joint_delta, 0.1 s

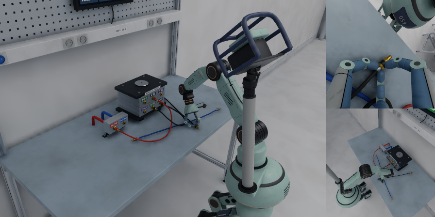R joints 21 32 96 7 78 -118, 337 -123 8, -51 27 -81, 4 96 29, 15, tips 0 -14 132, 17 9 131, -12 7 132. Torso joints 201. Base. Camera -280 1257 1009, 46 -73 -51, -83 -55 4

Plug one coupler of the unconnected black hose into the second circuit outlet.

R500499501500499500485t500503498i494497498m505497498 B500500500
